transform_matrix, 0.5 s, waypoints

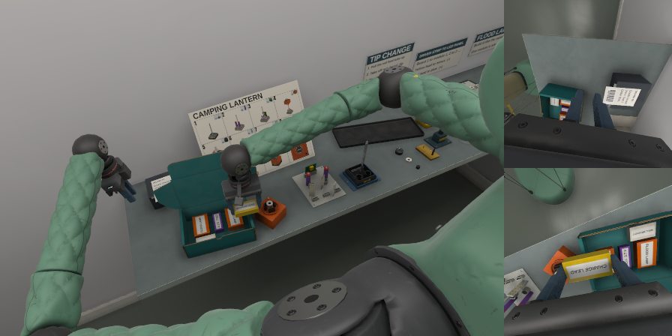R 631 172 1018, -1 -1 -100, 18 98 -1, 77. L 801 494 1081, -3 -17 -99, 98 -18 0, 20. Base. Camera 22 327 1805, 68 -22 -70, -40 -91 -10
right matrix: -0.983 0.181 -0.006 0.631 0.181 0.983 -0.007 0.172 0.004 -0.008 -1.000 1.018; gripper: 0.077
left matrix: 0.181 0.983 -0.033 0.801 0.968 -0.184 -0.169 0.494 -0.172 -0.001 -0.985 1.081; gripper: 0.020
base: 0.000 0.000 0.000

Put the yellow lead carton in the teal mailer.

right matrix: -0.984 0.179 -0.002 0.634 0.179 0.984 -0.003 0.234 0.001 -0.004 -1.000 0.982; gripper: 0.074
